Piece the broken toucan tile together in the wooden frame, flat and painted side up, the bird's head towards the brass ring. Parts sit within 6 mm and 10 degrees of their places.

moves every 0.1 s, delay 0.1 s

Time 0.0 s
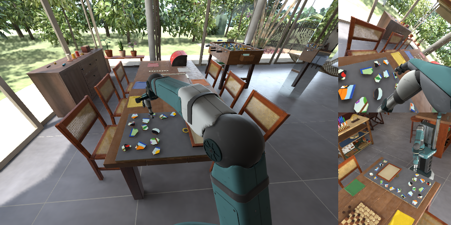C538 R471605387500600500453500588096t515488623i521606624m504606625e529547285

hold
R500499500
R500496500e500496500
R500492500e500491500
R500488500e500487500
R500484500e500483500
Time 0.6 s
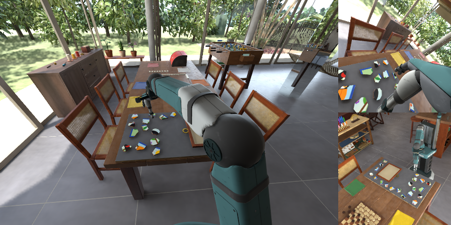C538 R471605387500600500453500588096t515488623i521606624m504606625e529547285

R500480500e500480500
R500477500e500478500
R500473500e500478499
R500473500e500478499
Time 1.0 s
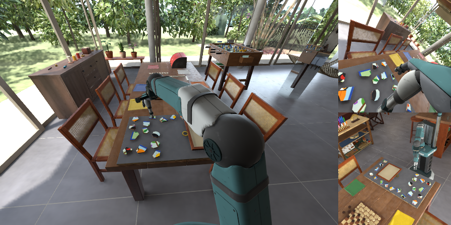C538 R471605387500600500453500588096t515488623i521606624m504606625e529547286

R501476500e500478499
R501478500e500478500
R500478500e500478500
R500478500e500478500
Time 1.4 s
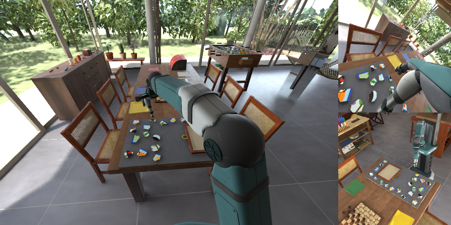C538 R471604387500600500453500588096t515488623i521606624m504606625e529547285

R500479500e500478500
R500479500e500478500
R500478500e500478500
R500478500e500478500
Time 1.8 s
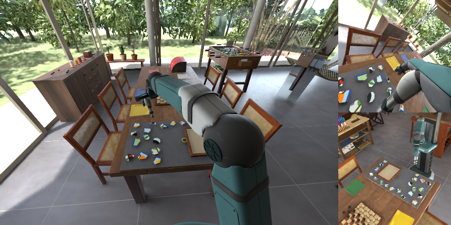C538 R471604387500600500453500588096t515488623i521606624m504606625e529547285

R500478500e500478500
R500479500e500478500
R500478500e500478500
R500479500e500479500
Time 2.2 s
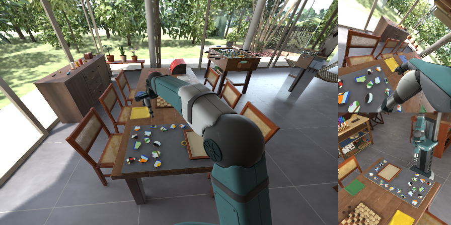C538 R471604387500600500453500588096t515488623i521606624m504606625e529547285

R500478500e500479500
R500479500e500479500
R501478500e500479500
R501480500e500479500
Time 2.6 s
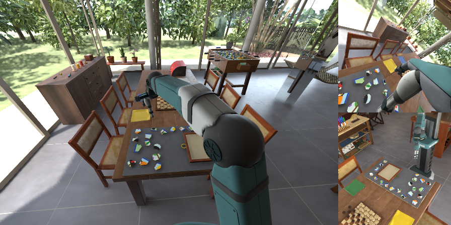C538 R471604387500600500453500588096t515488623i521606624m504606625e529547285

R500479500e500479500
R500479500e500479500
R500479499e500479500
R500479500e500479500
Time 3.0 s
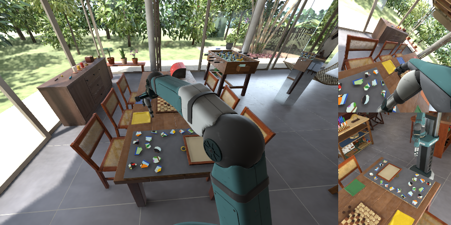C538 R471604387500600500453500588096t515488623i521606624m504606625e529547285

R500478500e500479500
R500479500e500479500
R500479500e500479500
R500480500e500479500
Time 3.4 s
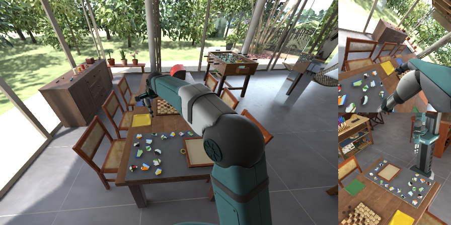C538 R471604387500600500453500588096t515488623i521606624m504606625e529547285

R500480500e500479500
R501482500e500479500
R501486500e500480500
R500490500e500485500
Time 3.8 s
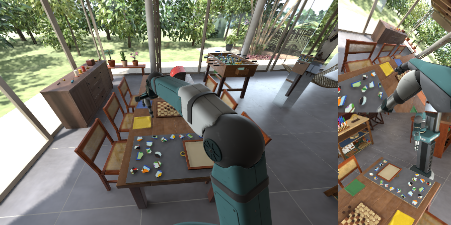C538 R471604387500600500453500588096t515488623i521606624m504606625e529547285

R500494499
hold
R500499500
hold
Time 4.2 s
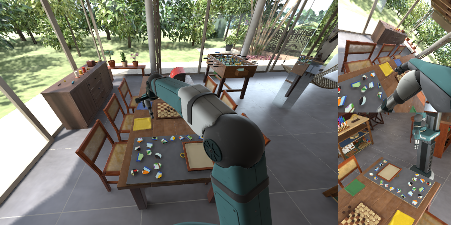C538 R471605387500600500453500588096t515488623i521606624m504606625e529547285

hold
hold
B505500506
B515500520
R500500501 B528501537
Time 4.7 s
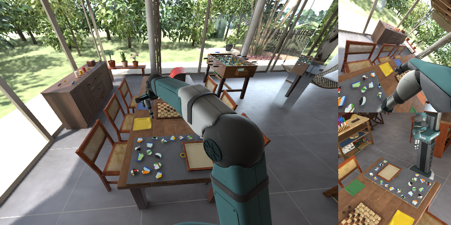C538 R471605387500600500453500588096t515488623i521606624m504606625e529547286

R499501503 B540502552
R498501502 B549503562
B554503568
B556504571
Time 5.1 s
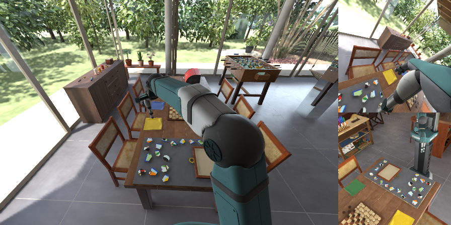C538 R471605387500600500453500588096t515488623i521606624m504606625e529547286

B554503569
B550503564
B542502553
B532502541
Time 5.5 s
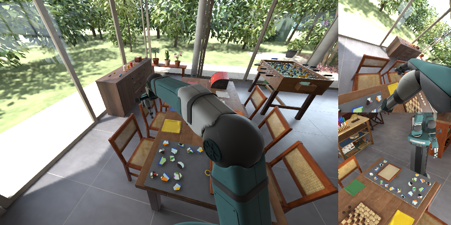C538 R471605387500600500453500588096t515488623i521606624m504606625e529547285

B519501524
R501498498
R502498498
hold
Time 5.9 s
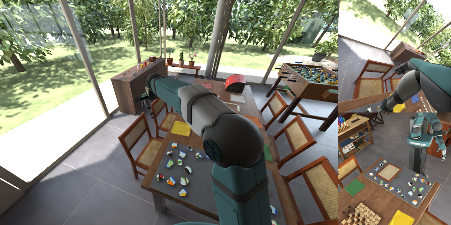C538 R471605387500600500453500588096t515488623i521606624m504606625e529547285

hold
hold
hold
hold
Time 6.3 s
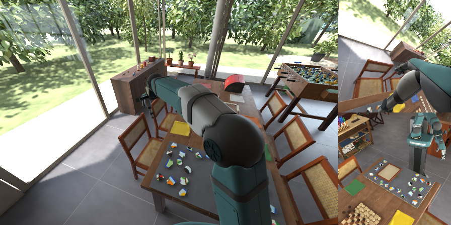C538 R471605387500600500453500588096t515488623i521606624m504606625e529547285

hold
Ri499500500m500490500
Ri497500500m500466493
Ri495500500m501446471
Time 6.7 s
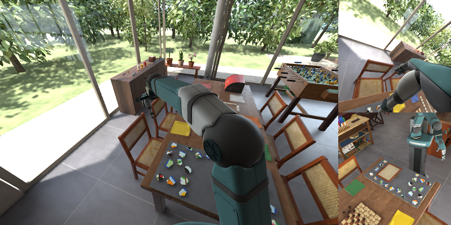C538 R471605387500600500453500588096t515488623i521606624m504604625e529547285

Ri495500500m502452457
Rm502475463
hold
Rm500498493
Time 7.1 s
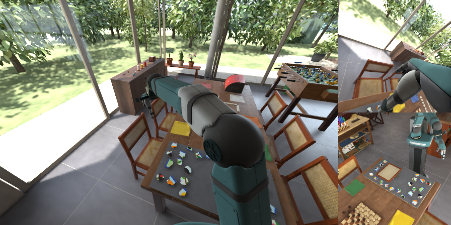C538 R471605387500600500453500588072t515488623i515605624m506545584e529547285

Rm500500494
Rm500500496
R505504501499501500500t500510502i500484502
R515511504498504500500t500512502
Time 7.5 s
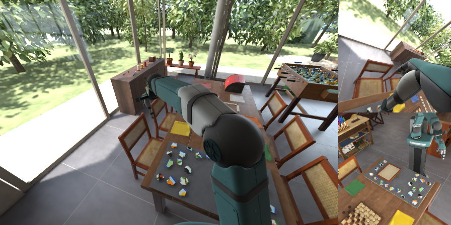C538 R471605387500600500453500588072t515488623i515605624m506544575e529547285

R528521507496508500500t500514501i500493501
R541531509494512500500i500497500
R550538509492515501500t500504500i500493500m500500499
R553540508492516501500i500499500
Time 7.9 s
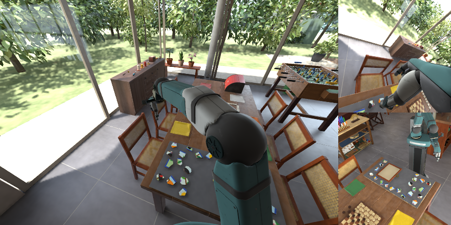C538 R482613390500600494463505593050t515503625i515592626m506544575e531547287

R553539506492515501500t500509500i500493500
R554539504492515500500t500501499i500502499
R553539503492515501500t500505500i500493500
R553540501493516501500t500496500i500504500m500500501
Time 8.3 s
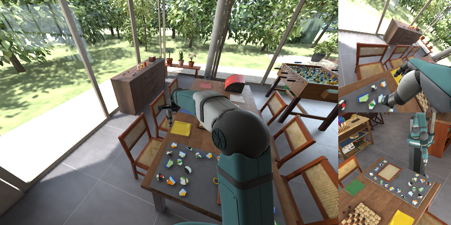C538 R503630392496598483485516597041t515508625i515585626m506544574e536548291

R553540499493516501500
R552540496493515501500
R551540494493515501500
R551540492493516502500
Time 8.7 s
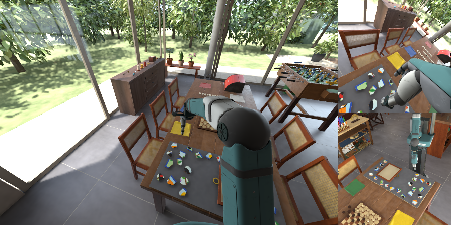C538 R524647391489596474507527596046t515505625i515589626m506544575e541551297

R550539491493516502500
R550540489493516502500
R548540487493516502500
R547540486493516502500
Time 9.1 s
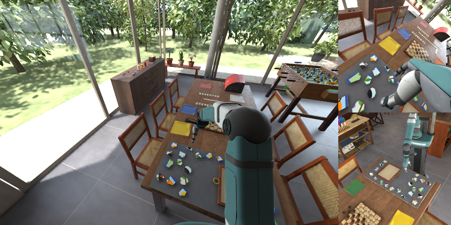C538 R544664387480592468528537588047t515505625i515589626m506544575e548556304

R546540484493516502500
R544540482493516502500
R540536482494514502500
R531528486496511501500
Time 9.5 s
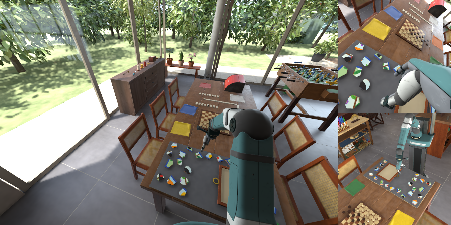C538 R562681380468588464547547575047t515505625i515589626m506544575e557562310

R520518491498507501500
R509508495499504500500
hold
hold
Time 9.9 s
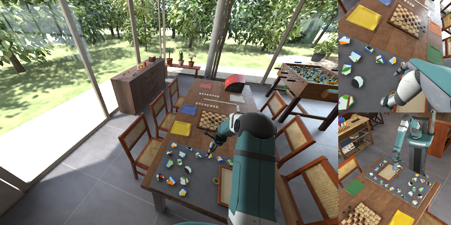C538 R571690376463586465554551567047t515505625i515589626m506544575e563566313

hold
hold
R496500493499505501500
R490501483498512502500
R484501472498520503500
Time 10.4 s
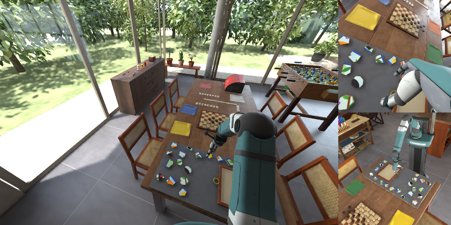C538 R571690375461585465556552565047t515505625i515589626m506544575e563566313

R481501465498526503500
R480502460497528503500
R481502461497527503500
R485502468497523502500
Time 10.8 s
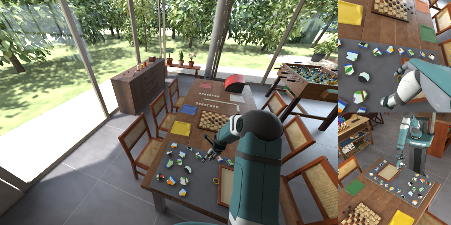C538 R563690362448583478572556541047t515505625i515589626m506544575e560560307

R489501477497517502500
R494501487498509501500
hold
hold
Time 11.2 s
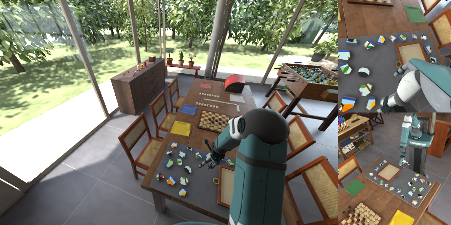C538 R558691351442581490578559520047t515505625i515589626m506544575e557556303

hold
R512501506500498500500
R525502512499497500500
R540503516499496500500
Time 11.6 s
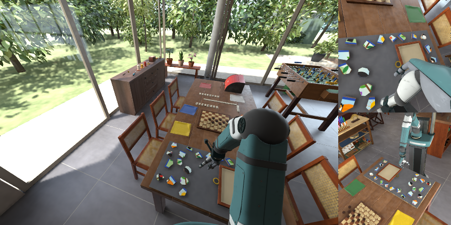C538 R559691352442581490578559520047t515505625i515589626m506544575e559556304

R551504517499495500500
R558504514499495500500
R560504510498495500500
R561505504499495500500
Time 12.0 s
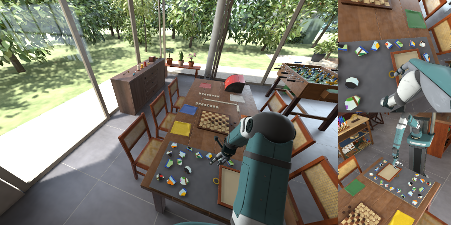C538 R579692359443581484577559524047t515505625i515589626m506544575e569562307

R561505499499495500500
R561504493499495501500
R561504488499495501500
R559505483499494501500
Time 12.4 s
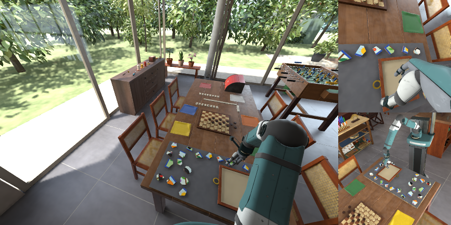C538 R605694358443579478574561528047t515505625i515589626m506544575e583570308

R557505478500494501500
R555504472500495501500
R552504469500495501500
R541504473500496501500
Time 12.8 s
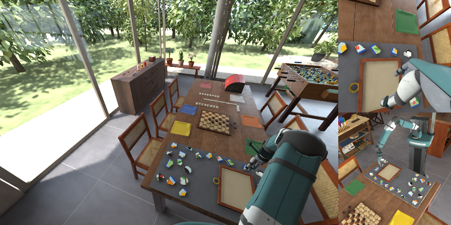C538 R630696349444578472571562533047t515505625i515589626m506544575e596577303

R528503479500497501500
R514501488500498500500
hold
hold
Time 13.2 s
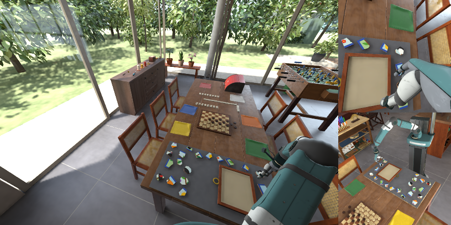C538 R643697340445577469568563536047t515505625i515589626m506544575e603580299

hold
hold
R512502500500497500500
R526505499500493501500
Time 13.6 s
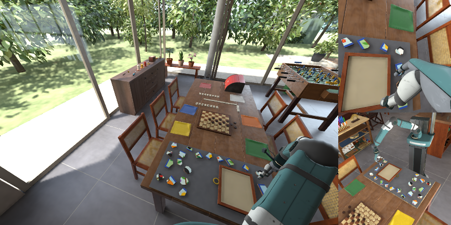C538 R643697340445578469568563537047t515505625i515589626m506544575e603580299

R540508495500489501500
R548510490500486502500
R550511484500484502500
R547512480501484501500
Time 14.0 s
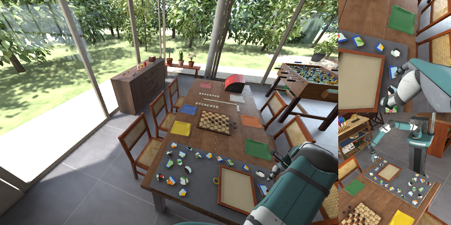C538 R658700338448576461561564546047t515505625i515589626m506544575e611591298

R543512475501484501500
R537510472501485501500
R528508474501488501500
R519506480501491501500
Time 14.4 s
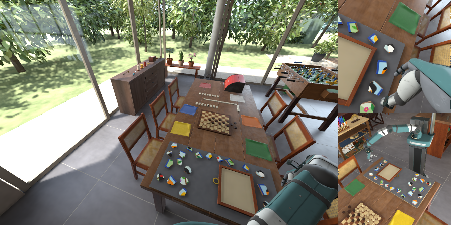C538 R677705327457576451547565559047t515505625i515589626m506544575e620608293

R509504489
R503501496500498500500
hold
hold
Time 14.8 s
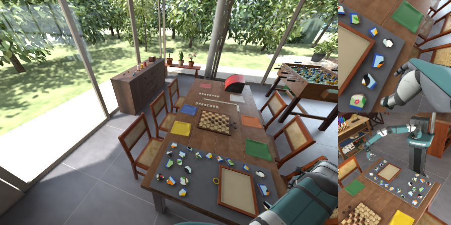C538 R682707321460576448541565563047t515505625i515589626m506544575e622613291

R493505512502503496500t500504500i500495500
R487510525504505491500t500501500i500498500
R479516540508507487500t500513500i501487500m500500498
R474521549511509484500t500502500i500496500m500500499
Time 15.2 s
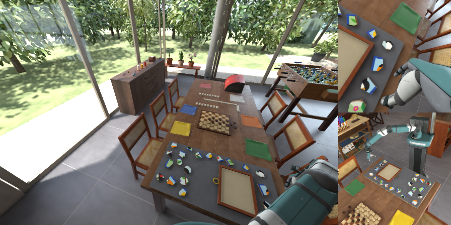C538 R680709327463579451547561564044t516507625i515586626m506544575e620608293

R472523554514510484500t500501500i500496500
R471523555517511485500t500498499i500499499m500500501
R471524555519511486500t500512499i501486498m500500499
R470524554520510488500t500502500i499500500m500500501
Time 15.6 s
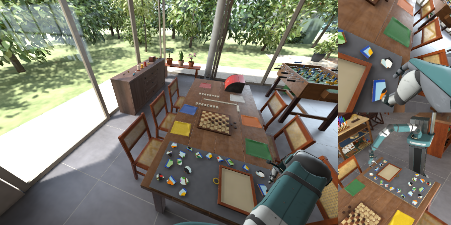C538 R669719349477593472567536565037t515510625i515580626m506544574e613601301

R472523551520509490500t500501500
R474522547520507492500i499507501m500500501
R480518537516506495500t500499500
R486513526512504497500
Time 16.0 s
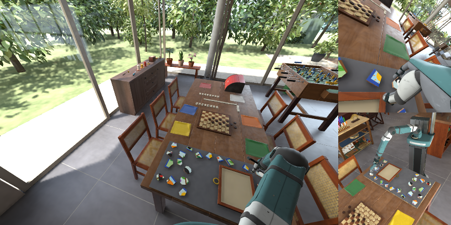C538 R659729371489599502578507562032t515514625i515579626m506544574e606605310

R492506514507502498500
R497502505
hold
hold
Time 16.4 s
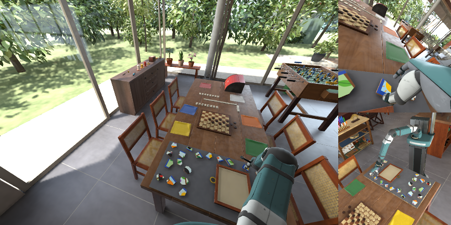C538 R655732378492599513581499559033t515514625i515580626m506544574e604609313

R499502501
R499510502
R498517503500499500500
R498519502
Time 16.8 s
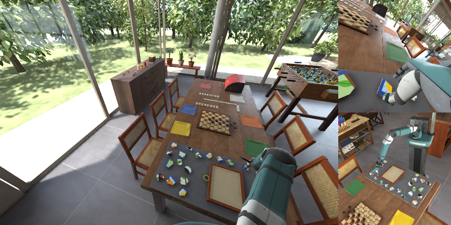C538 R655733379492599513581498559033t515514625i515580626m506544574e604611314

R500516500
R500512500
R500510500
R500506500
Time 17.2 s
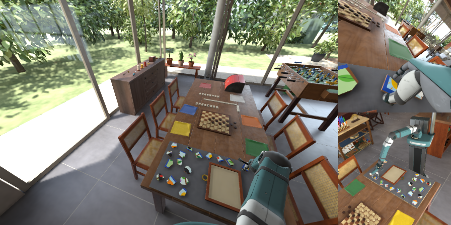C538 R654740379492599513580499560033t515514625i515580626m506544574e604617315

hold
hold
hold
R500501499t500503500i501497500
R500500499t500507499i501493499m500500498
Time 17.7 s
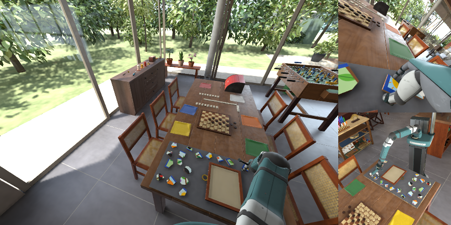C538 R655741379492599513580499560033t516514624i515580626m506544574e604618315

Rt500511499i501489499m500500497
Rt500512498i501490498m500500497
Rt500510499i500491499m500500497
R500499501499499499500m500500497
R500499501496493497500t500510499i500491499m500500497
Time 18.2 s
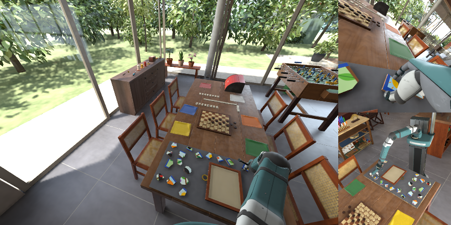C538 R654741379492599513580499560023t516520624i516573625m506544571e604618315

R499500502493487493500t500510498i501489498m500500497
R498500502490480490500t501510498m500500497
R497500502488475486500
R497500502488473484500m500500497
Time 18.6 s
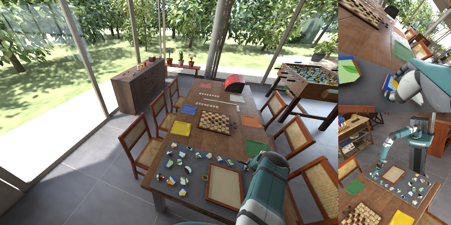C538 R654741379500600503568498573022t516521624i515573625m506544567e603618315

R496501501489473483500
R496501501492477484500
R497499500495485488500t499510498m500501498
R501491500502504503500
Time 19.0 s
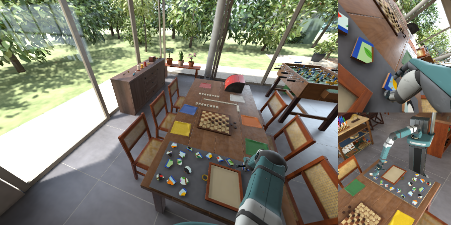C538 R654741379525597492536498593022t516521624i515573625m506544564e602618317

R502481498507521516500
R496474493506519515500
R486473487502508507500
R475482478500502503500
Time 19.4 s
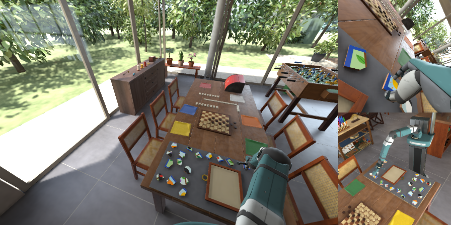C538 R653735378513599494550499586023t515521624i515573625m506545563e602611316

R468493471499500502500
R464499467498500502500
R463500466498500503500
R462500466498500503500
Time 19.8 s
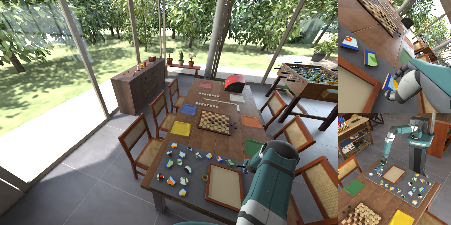C538 R640730367509599493552501586023t515521624i515573625m506545562e599598314

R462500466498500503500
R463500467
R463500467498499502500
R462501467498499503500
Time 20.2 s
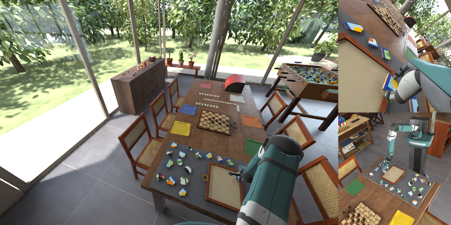C538 R624730352506599492552504586023t515521624i515573625m506545562e596591313

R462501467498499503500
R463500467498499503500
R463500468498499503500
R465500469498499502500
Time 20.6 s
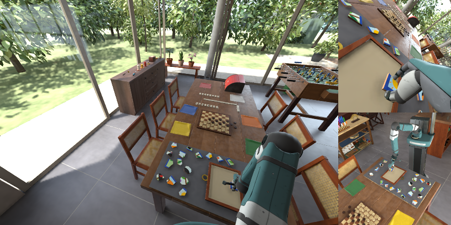C538 R609730338503599489550508586023t515521624i515573625m506545562e593587313

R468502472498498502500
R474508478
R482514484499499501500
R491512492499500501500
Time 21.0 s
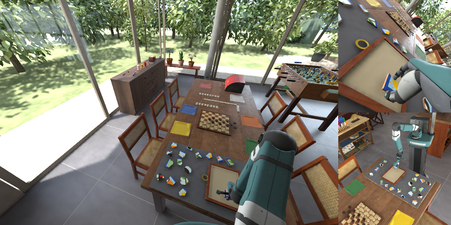C538 R595731326500599487548511587023t515521624i515573625m506545562e591588316

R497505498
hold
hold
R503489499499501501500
